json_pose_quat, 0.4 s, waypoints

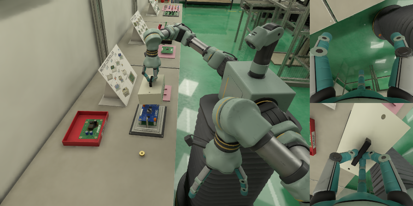R 449 -266 247, 0 0 -100, -98 17 0, 8, tips 0 -17 147, 6 7 143, -6 7 142. L 299 396 311, 0 0 -100, 0 -100 0, 142, tips 0 82 147, 71 -41 147, -71 -41 147. Base. Camera 492 703 823, -5 -79 -61, -100 5 1
{"right": {"position": [0.449, -0.266, 0.247], "rotation": [0.001, 0.643, -0.766, 0.001], "gripper": 0.008, "thumb": [0.000, -0.017, 0.147], "index": [0.006, 0.007, 0.143], "middle": [-0.006, 0.007, 0.142]}, "left": {"position": [0.299, 0.396, 0.311], "rotation": [0.000, 1.000, 0.000, -0.001], "gripper": 0.142, "thumb": [0.000, 0.082, 0.147], "index": [0.071, -0.041, 0.147], "middle": [-0.071, -0.041, 0.147]}, "base": [0.000, 0.000, 0.000]}

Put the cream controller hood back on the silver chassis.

{"right": {"position": [0.460, -0.199, 0.225], "rotation": [-0.002, 0.649, -0.761, -0.001], "gripper": 0.000, "thumb": [0.000, 0.004, 0.136], "index": [-0.008, -0.005, 0.132], "middle": [0.007, -0.004, 0.132]}, "left": {"position": [0.299, 0.397, 0.311], "rotation": [0.001, 1.000, 0.000, 0.000]}, "base": [0.000, 0.000, -0.001]}
